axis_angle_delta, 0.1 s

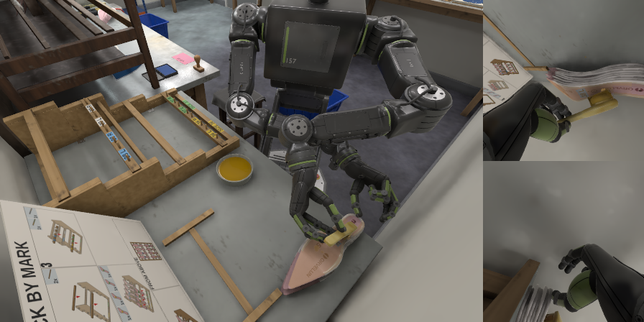R 522 252 853, 96 6 -27, -4 99 10, 40, tips 14 19 124, 23 74 125, 6 75 125, -10 40 66, -21 39 60. L 636 152 930, 49 86 -13, -58 44 69, 4, tips 12 -37 123, 21 -54 127, 4 -59 126, -13 -60 121, -28 -65 110. Base. Camera 901 40 1387, -63 -21 -75, -31 95 -1

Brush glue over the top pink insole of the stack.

right position: 0.0 0.0 -0.3; rotation: 0.56 0.79 -0.25 0.3; gripper: 4.1; thumb: 0.7 0.0 0.1; index: 0.0 0.0 0.0; middle: 0.0 0.0 0.0; ring: 0.0 0.0 0.0; little: 0.0 0.0 0.0
left position: -0.3 0.8 -0.4; rotation: -0.49 -0.55 0.68 0.7; gripper: 0.0; thumb: 0.3 -1.2 -0.4; index: -0.1 0.7 -0.2; middle: 0.0 0.0 0.0; ring: 0.1 0.3 -0.1; little: 0.0 0.0 0.0
base: 0.0 0.0 0.0
